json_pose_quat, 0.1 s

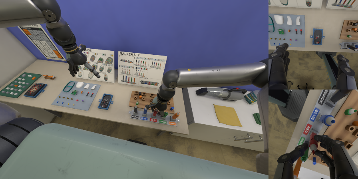R 397 -85 120, 0 0 -100, 83 56 0, 31, tips 0 -22 145, 23 11 145, 0 26 146, -23 7 145. L 447 378 329, 0 0 -100, 0 -100 0, 126, tips 0 76 145, 23 -74 147, 0 -74 147, -23 -74 147. Base. Camera 126 17 708, 57 12 -81, 21 -98 0
{"right": {"position": [0.397, -0.085, 0.120], "rotation": [0.001, 0.469, 0.883, -0.002], "gripper": 0.031, "thumb": [0.000, -0.022, 0.145], "index": [0.023, 0.011, 0.145], "middle": [0.000, 0.026, 0.146], "ring": [-0.023, 0.007, 0.145]}, "left": {"position": [0.447, 0.378, 0.329], "rotation": [0.002, -1.000, 0.000, -0.001], "gripper": 0.126, "thumb": [0.000, 0.076, 0.145], "index": [0.023, -0.074, 0.147], "middle": [0.000, -0.074, 0.147], "ring": [-0.023, -0.074, 0.147]}, "base": [0.000, 0.000, 0.000]}

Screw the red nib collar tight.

{"right": {"gripper": 0.035, "thumb": [0.000, -0.024, 0.145], "index": [0.023, 0.021, 0.146], "middle": [0.000, 0.028, 0.147], "ring": [-0.023, 0.021, 0.146]}}
